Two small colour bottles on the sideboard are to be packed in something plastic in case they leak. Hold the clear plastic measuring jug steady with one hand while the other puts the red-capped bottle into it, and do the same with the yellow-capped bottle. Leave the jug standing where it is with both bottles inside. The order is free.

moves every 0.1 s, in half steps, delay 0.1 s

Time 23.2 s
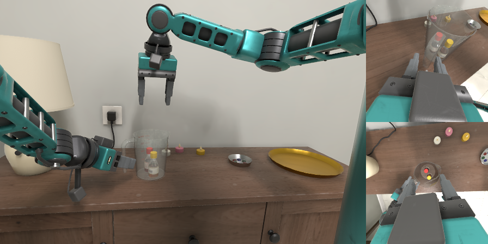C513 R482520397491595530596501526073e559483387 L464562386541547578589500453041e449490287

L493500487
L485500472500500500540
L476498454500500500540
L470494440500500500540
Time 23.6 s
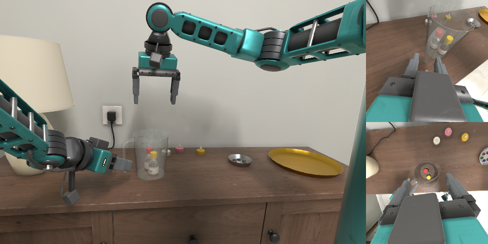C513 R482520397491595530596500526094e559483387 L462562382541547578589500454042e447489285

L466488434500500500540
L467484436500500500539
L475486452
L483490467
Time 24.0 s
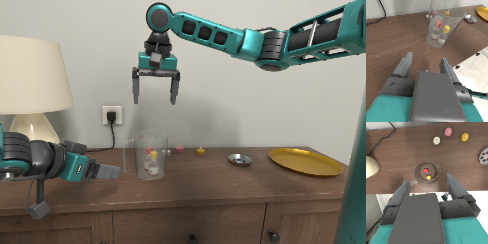C513 R482520397491595530596500526094e559483387 L454559368540547579589500454082e436483271

L493496483
hold
hold
hold
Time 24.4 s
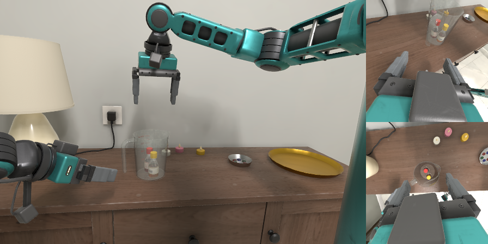C513 R482520397491595530596500526094e559483387 L453559365541547578589500454094e434482269

hold
L500500500
hold
hold
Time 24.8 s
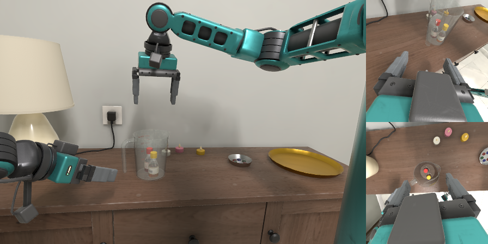C513 R482520397491595530596500526094e559483387 L453559365541547578589500454094e434482269

hold
hold
hold
hold
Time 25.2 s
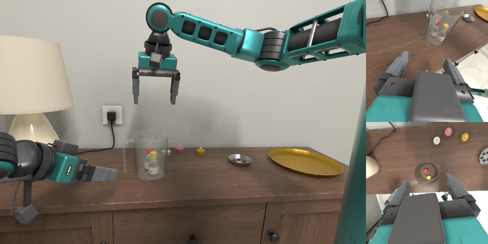C513 R482520397491595530596500526094e559483387 L453559365541547578589500454094e434482269

done
